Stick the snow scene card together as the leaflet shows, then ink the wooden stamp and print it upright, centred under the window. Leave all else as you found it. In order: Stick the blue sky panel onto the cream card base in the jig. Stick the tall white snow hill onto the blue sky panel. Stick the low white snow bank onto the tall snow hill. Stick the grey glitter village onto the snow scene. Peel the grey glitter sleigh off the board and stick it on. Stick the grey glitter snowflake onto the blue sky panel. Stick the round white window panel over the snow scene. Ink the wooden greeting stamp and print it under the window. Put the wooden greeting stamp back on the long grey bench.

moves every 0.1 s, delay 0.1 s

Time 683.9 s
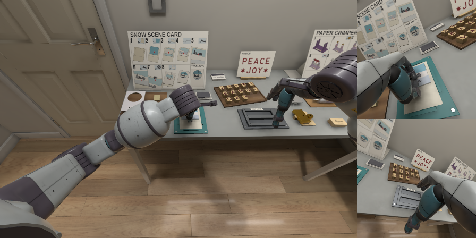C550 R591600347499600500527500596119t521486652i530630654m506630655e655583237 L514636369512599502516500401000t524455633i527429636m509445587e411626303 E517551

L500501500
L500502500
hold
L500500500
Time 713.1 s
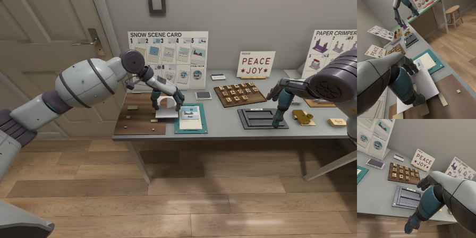C550 R592600348499600500527500596119t521486652i530630654m506630655e655583237 L493624371501600500400501496079t521491653i534394655m509390655e376591311 E517551

L553500482
L547503483
L538506486e525510511
L525510490
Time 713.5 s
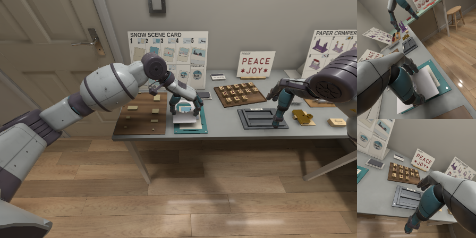C550 R591600348499600500527500596119t521486652i530630654m506630655e654583237 L511624365501600500400501496079t521491653i534394655m509390655e386596316 E517551

L514512495
L506509498
hold
L500500500
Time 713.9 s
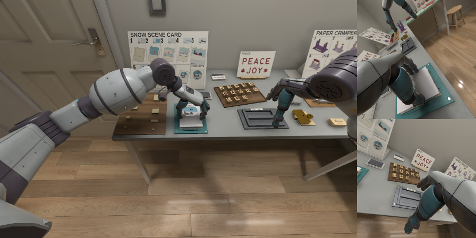C550 R592600348499600500527500596119t521486652i530630654m506630655e655583237 L516628364502600500400502496079t521491653i534394655m509390655e391598317 E517551

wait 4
L500501499
L500503499
L500504498
L500504499
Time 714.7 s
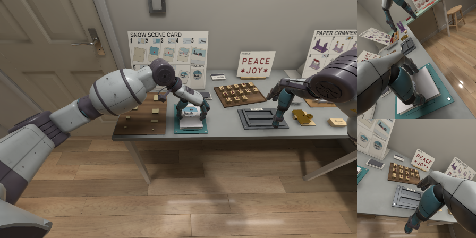C550 R592600348499600500527500596119t521486652i530630654m506630655e655583237 L516628363502600500400502496079t521491653i534394655m509390655e391599317 E517551

L500503500
L500503500
hold
L500502500
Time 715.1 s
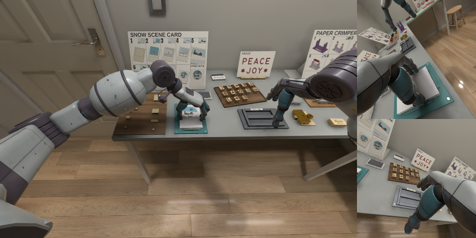C550 R592600348499600500527500596119t521486652i530630654m506630655e655583237 L516630363502600500400502496079t521491653i534394655m509390655e391599316 E517551

hold
L500502500
hold
L500502500
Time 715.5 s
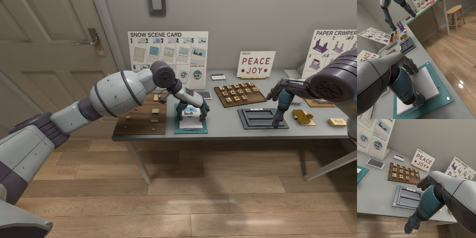C550 R592600348499600500527500596119t521486652i530630654m506630655e655583237 L516630363502600500400502496079t521492653i534394655m509391654e391600316 E517551

L500502500
L500503500
L500500500
hold
hold
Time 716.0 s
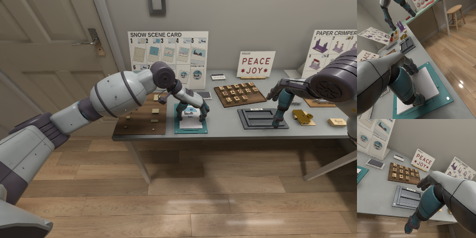C550 R592600348499600500527500596119t521486652i530630654m506630655e655583237 L516631363502600500400502496079t521492653i534394655m509391654e391600316 E517551

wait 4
Lt501497500i500501500m500501500
Lt500502500i500496500m500499500
Lt500505500i500493500m500497500
Lt500506500i500493500m500496500
Lt501506500
hold
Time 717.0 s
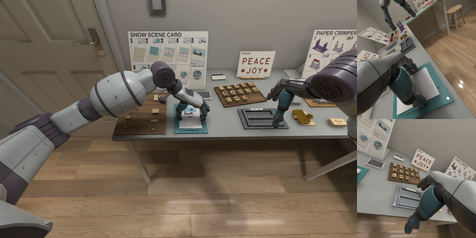C550 R592600348499600500527500596119t521486652i530630654m506630655e655583237 L516631363502600500400502496088t521496653i534388655m509388654e391600316 E517551

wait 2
L500500500
L500499500
L500498500
L500497500t500498500i500501500m500501500
L500497504t500494500i500505500m500505500
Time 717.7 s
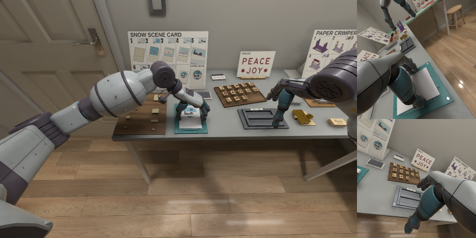C550 R592600348499600500527500596119t521486652i530630654m506630655e655583237 L516630363502600500400502496091t522498653i534387655m509387654e391599317 E517551

L500498508t500490500i500508500m500508500
L500500511t500489500i500510500m500510500
L500501511t500495500i500505500m500505500
L500500507t500496500i500504500m500504500
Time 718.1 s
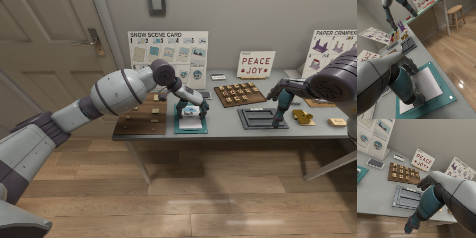C550 R592600348499600500527500596119t521486652i530630654m506630655e655583237 L516630366502600500400502497074t522489653i534395655m509395654e392599317 E517551

Lt500495500i500503500m500503500
Lt499500500i500501500m500501500
L500500500t500499500i500501500m500501500
hold
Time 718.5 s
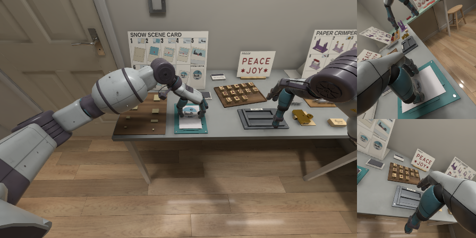C550 R591600348499600500527500596119t521486652i530630654m506630655e655583237 L516630367502600500400502496065t522485653i534399655m509399655e392599318 E517551

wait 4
L500501500
L500503500
L500504500
L500504500
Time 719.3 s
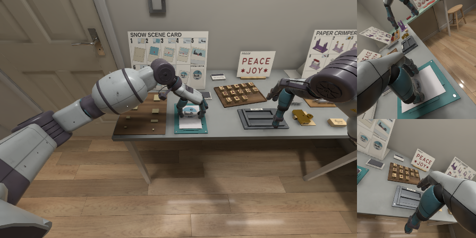C550 R592600348499600500527500596119t521486652i530630654m506630655e655583237 L516630368502600500400502496065t522485653i534399655m509399655e392599318 E517551

hold
L500503500
Lt499500500
hold
hold
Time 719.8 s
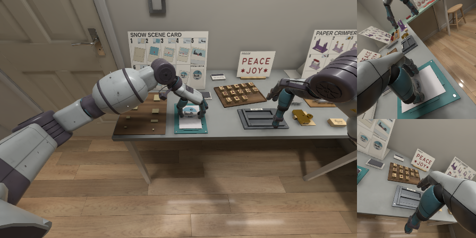C550 R592600348499600500527500596119t521486652i530630654m506630655e655583237 L516630368501600500400501496065t521485653i534399655m509399655e393599318 E517551

Lt499501501
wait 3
L500504501499500500500
L500504501499500501500
L500504500500500501500t499501499
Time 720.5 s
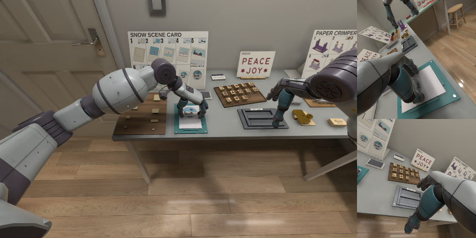C550 R592600348499600500527500596119t521486652i530630654m506630655e655583237 L516630368501600500400501496065t521485654i534399655m509399655e393599318 E517551

L500504500
hold
L499504500
hold
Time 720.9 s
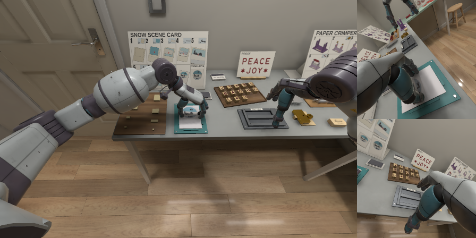C550 R592600348499600500527500596119t521486652i530630654m506630655e655583237 L517630368500600500400500496065t521485653i534399655m509399654e393599319 E517551

hold
R509502502500503500500t500503501i500497501m500497500 L500500500
R520503503500507499500t500506501i500494501m500493500 L499495500i500499500m499499501
R532504504500512499500t500509501i500491501m500491500 L499486500t500500501
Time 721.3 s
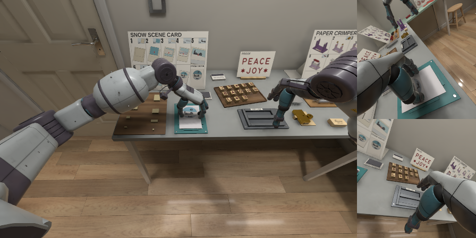C550 R594601348499600500530500596119t521488652i530628654m506629654e655583237 L516630368500600500400500496066t521485653i534399655m509399654e393599318 E517551

R539505505500516500500t500510500i500490500m500490500 L497478501t501500500
R547506506500519500500t500510500i500490500m500489500 L487473503
R553507507500520499500t500511500i500490500m500489500 L475472506m501501499
R556507507500521499500t500506500i500496500m500495500 L460477509i500501500
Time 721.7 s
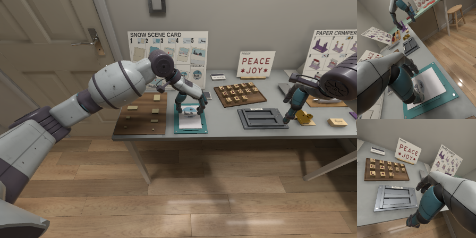C550 R613603351499600500553501585090t522502653i530613655m506613654e657581233 L511620369500600500400500496066t522485653i534399655m509399655e389594319 E517551

R557508507500522499500t500506500i500497500m500495500 L448486510
R556508507500522499500i500496500m500496500e499502500 L442491511
R556508507500522499500t500507500i500497500m500498500 L442491511
R556508507500522499500t500501500i500501500m500499500 L443491512
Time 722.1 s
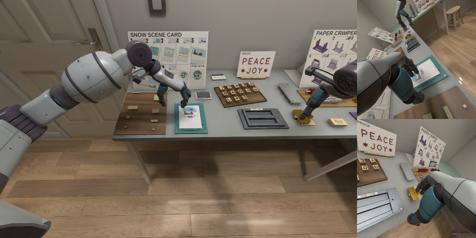C550 R636606354499600500576501565079t522509653i530608655m506608654e657581232 L490615372500600500400500496065t522485653i534399655m509399654e375587312 E517551

R557508508500522499500t500501500i500501500 L444491512
R557508508500522498500t500498500i500499500m500499500e502489510 L449492510
R557507508500522498500e503485511 L457494508e476481485
R558506507501523498500e503481513 L467495506
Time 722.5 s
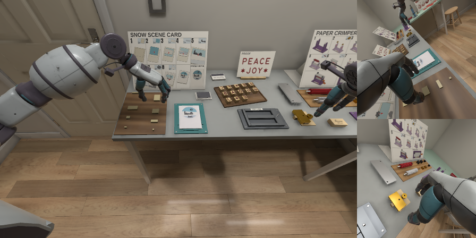C550 R656609357499600499591501542079t522509653i530608655m506608654e657579235 L471611376500600500400500497065t522485653i534399655m509399654e365581306 E517551

R556508507501522499500e502480516 L476496505
R556511507500522499500e500482518 L488499503
R552516507500520499500e498486520 L496500502
R540523506500515499500e497491516
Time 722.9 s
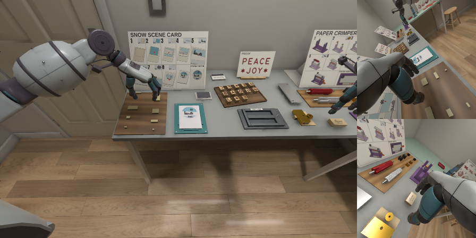C550 R679613360499600499599501512079t522509653i530608655m506608654e658572241 L463610377500600500400500496065t522485653i534399655m509399654e359577302 E517551

R526529504501510498500
R512528502
R503523501
R500513500
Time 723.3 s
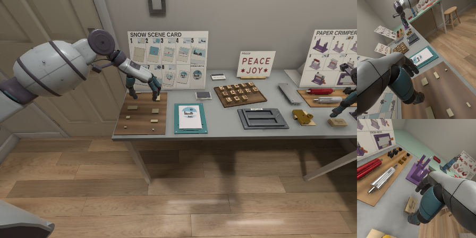C550 R688623362500600500600500499079t522509653i530608655m506608654e656571246 L463610377500600500400500496065t522485653i534399655m509399654e359577302 E517551

hold
R499501500500500500500
R499500500
hold
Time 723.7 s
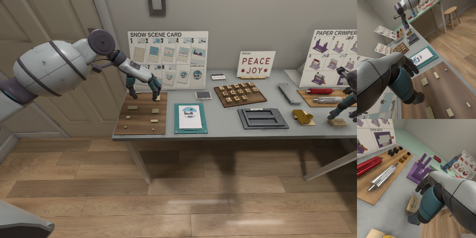C550 R688625362500600500600500499079t522509653i530608655m506608654e656572246 L463610377500600500400500496065t522485653i534399655m509399654e360577302 E517551

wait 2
R502506500
R504512500
R504517500
R502516501 L500500500
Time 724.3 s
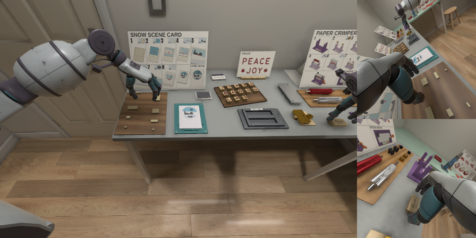C550 R689629362500600500600500499079t522509653i530608655m506608654e656573246 L463610377500600500400500496065t522485653i534399655m509399654e360577302 E517551

R501513500
R500509500
R500505500
hold
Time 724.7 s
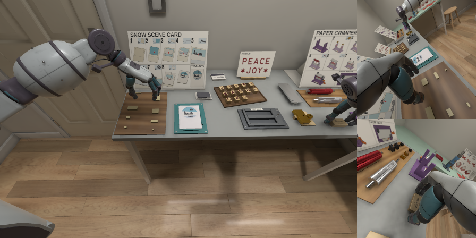C550 R689633362500600500600500499079t522509653i530608655m506608654e655574246 L463610377500600500400500496065t522485653i534399655m509399654e359577302 E517551

hold
Rt500502500m500498500
Rt500505500i500496500m500495500
Rt500509500i500493500m500492500
Rt500511500i500490500m500490500
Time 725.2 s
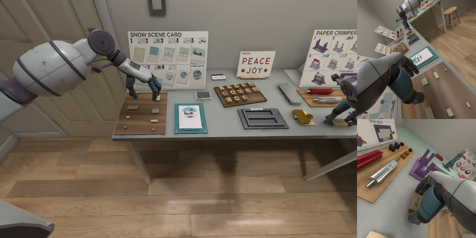C550 R689634362500600500600500499073t522512653i530605655m506604655e655575246 L463610377500600500400500496065t522485653i534399655m509399654e359577302 E517551

Rt500511500i500489500m500489500
Rt500509500i500489500m500495500
Rt500501500i500499500m500500499
Rt500509499i500497499m500498499
Rt501516498i500492499m500496499
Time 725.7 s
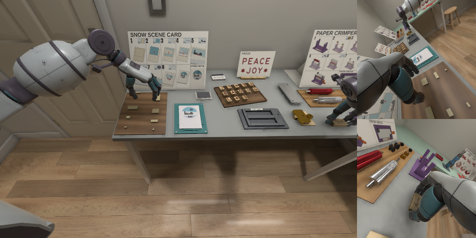C550 R689634362500600500600500499059t522518654i530597655m506597654e655575246 L463610377500600500400500496065t522485653i534399655m509399654e359577302 E517551

Rt501517498i500490499m500495499
Rt501518497i500488498m500492498
Ri500487498
Rm500491499
Rm500492499
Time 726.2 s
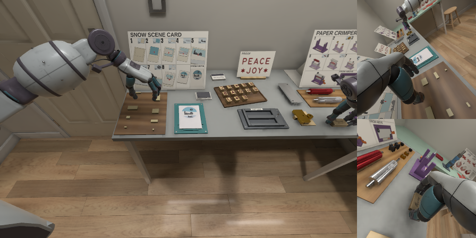C550 R689634362500600500600500499057t522519653i530596655m506597654e655575246 L463610377500600500400500496065t522485653i534399655m509399654e359577302 E517551

hold
hold
R500497500
R500492500
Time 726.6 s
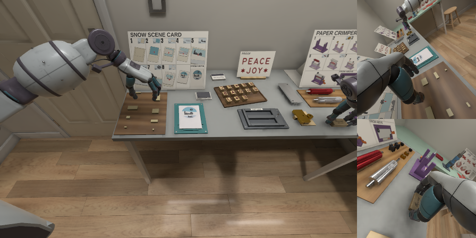C550 R689633362500600500600500499056t522519653i530596655m506596654e655574246 L463610377500600500400500496065t522485653i534399655m509399654e359577302 E517551

R500485500
R498478500
R493469501500504500500
R484463502500509500500e500484511
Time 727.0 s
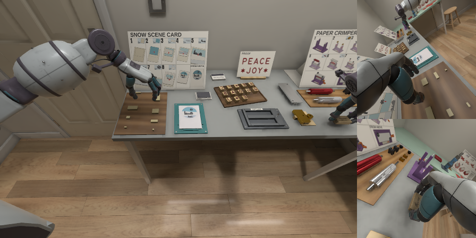C550 R688625362500600500600500498056t522519653i530596655m506596654e656572246 L463610377500600500400500496065t522485653i534399655m509399654e359577302 E517551

R468470504500518500500e497478523
R454481506500526500500e491478535
R446493507499531500500e486480541
R445497508499532500500e482480543
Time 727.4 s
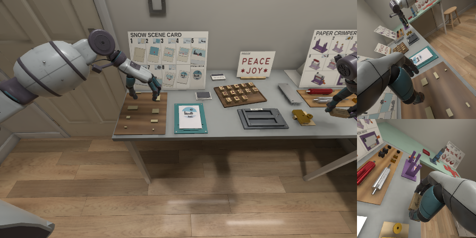C550 R675617363500600501596500472056t522519653i530596655m506596654e654566253 L463610377500600500400500497065t522485653i534399655m509399654e360577303 E517551

R449500507499530501500e483469542
R452499506499528501500e484457539
R453498505499529501500e482453538
R449498506499531501500e476458540
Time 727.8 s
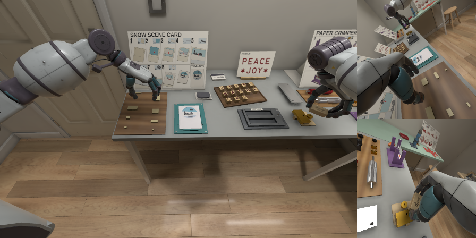C550 R652617365500600501573500432056t522519653i530596655m506596654e646549272 L463610377500600500400500497065t522485653i534399655m509399654e359577302 E517551

R447498507499532501500e473466538
R446499507499532501500e472475535
R445500506499532501500e472481533
R445499507499532501500e472482530
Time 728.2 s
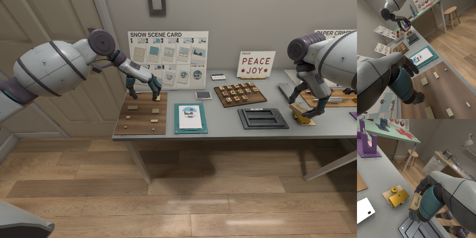C550 R630616368501600501537500407056t522519653i530596655m506596654e636538285 L463610377500600500400500496065t522485653i534399655m509399654e360577302 E517551

R445500510500533501500e472483527
R445500514500533501500e470483526
R445499519500532501500e467484527
R445500523500532501500e468495525
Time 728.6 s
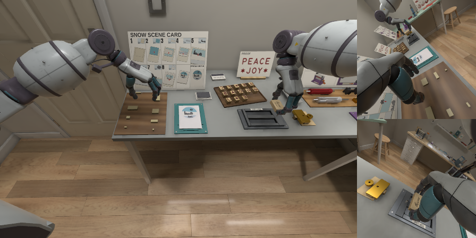C550 R611616371501600500499500400056t522519653i530596655m506596654e627533293 L463610377500600500400500496065t522485653i534399655m509399654e359577302 E517551

R445500526500532501500e471506521
R446501527501532502500e476512518
R446501527501531502500
R446500527501531501500
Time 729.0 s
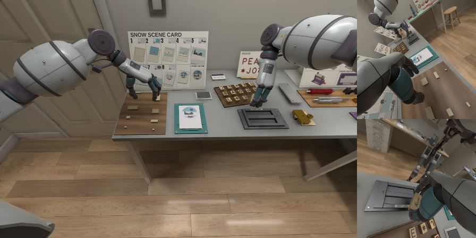C550 R586616382501600499451500413056t522519653i530596655m506596654e613534304 L463610377500600500400500497065t522485653i534399655m509399654e359577302 E517551

R445500527501531501500
R446501528501531501500
R446501528502532501500
R446501528502532501500
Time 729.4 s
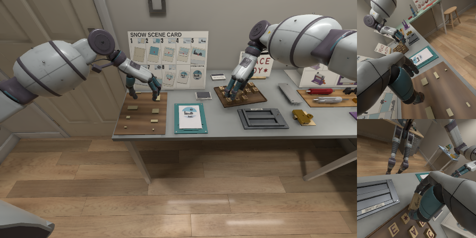C550 R565616393501600499419500441056t522519653i530596655m506596654e605538308 L463610377500600500400500496065t522485653i534399655m509399654e360577302 E517551

R446501527502531501500
R446501527502531501500
R451505525502528501500
R458510522502524502500
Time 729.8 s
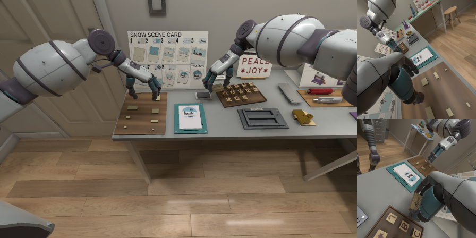C550 R544617403502600499402501479056t522519653i530596655m506596654e600538311 L463610377500600500400500496065t522485653i534399655m509399654e360577302 E517551

R471517515502517502500
R485520508502510501500
R495516503
R499508501501501501500
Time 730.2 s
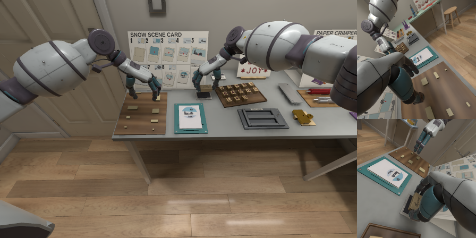C550 R536623407501600499400501495056t522519653i530596655m506596654e598540312 L463610377500600500400500496065t522485653i534399655m509399654e360577302 E517551

hold
R500500500
hold
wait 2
R497504499
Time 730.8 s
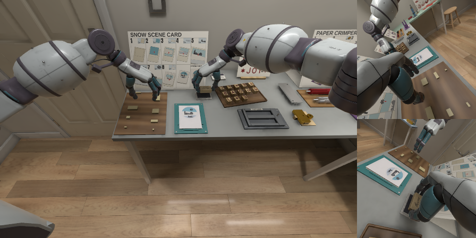C550 R535624407500600500400500495056t522519653i530596655m506596654e598542312 L463610377500600500400500496065t522485653i534399655m509399654e359577302 E517551

R495508499
R494511499
R495509500 L500500500
R497508500
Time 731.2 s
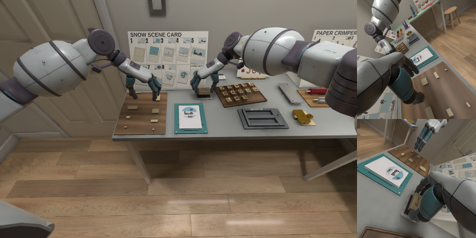C550 R533627407500600500400500495056t522519653i530596655m506596654e597544312 L463610377500600500400500496065t522485653i534399655m509399654e359577302 E517551

R499506500
hold
hold
hold
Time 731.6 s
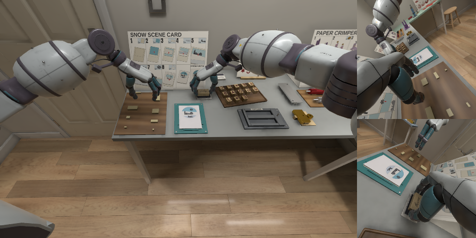C550 R533629407500600500400500495056t522519653i530596655m506596654e597545312 L463610377500600500400500496065t522485653i534399655m509399654e359577302 E517551

R500501500
R500503500
R500504500
R500505500
R500505500
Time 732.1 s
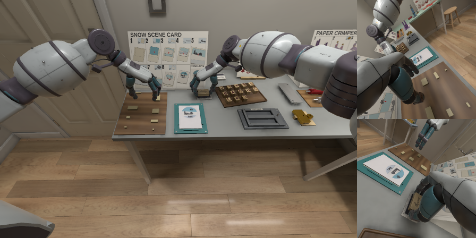C550 R533630407500600500400500495056t522519653i530596655m506596654e597545312 L463610377500600500400500496065t522485653i534399655m509399654e359577302 E517551

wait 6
R500505500
hold
hold
R500499500
R500496499
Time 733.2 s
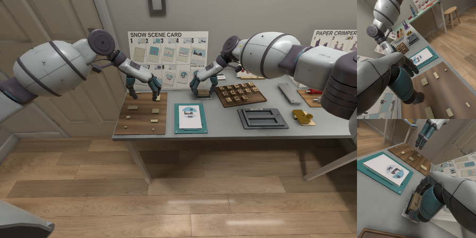C550 R533630407499600500400499495056t522519653i530596654m506596654e597546313 L463610377500600500400500496065t522485653i534399655m509399654e359577303 E517551

R499489497
R497484493
R492485480
R486492467
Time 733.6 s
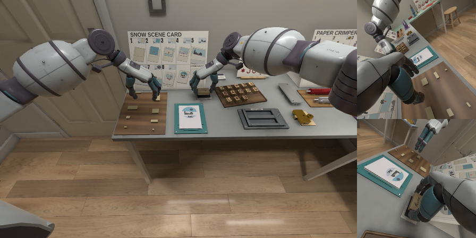C550 R532625403500600500400500495056t522519653i530596654m506596654e601541311 L463610377500600500400500496065t522485653i534399655m509399654e360577302 E517551

R481498455
R478500450500501501500
R477500447
R477500447
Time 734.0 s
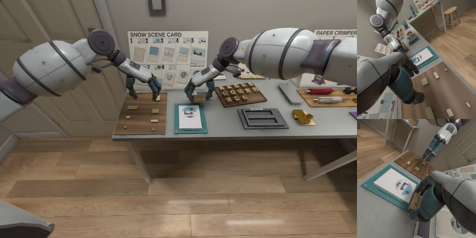C550 R524624384500600501400500496056t522519653i530596654m506596654e613534304 L463610377500600500400500496065t522485653i534399655m509399654e359577302 E517551

R477500447e518482487
R477501448499501501500
R479501454
R483502461
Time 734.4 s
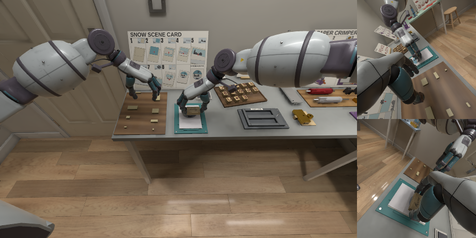C550 R516624366500600500400500497056t522519653i530596654m506596654e618528300 L463610377500600500400500496065t522485653i534399655m509399654e359577302 E517551

R489507473
R494511485i499489499m501493499
R497510494
hold
